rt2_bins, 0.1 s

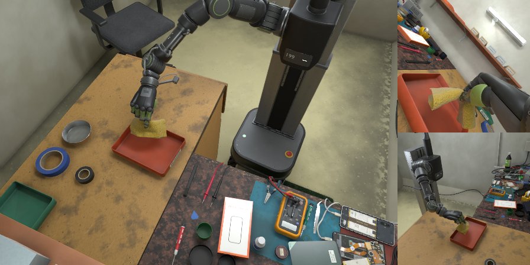R 604 -396 108, 45 6 -89, 84 32 44, 0, tips 17 55 109, 18 70 113, 6 51 62, -12 47 55, -26 46 51. Camera 1042 48 924, -49 -26 -83, -46 89 0

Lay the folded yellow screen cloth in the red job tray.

0 133 128 127 129 127 115 254 128 128 128 128 128 128 128 128 128 128 128 128 128 128 128
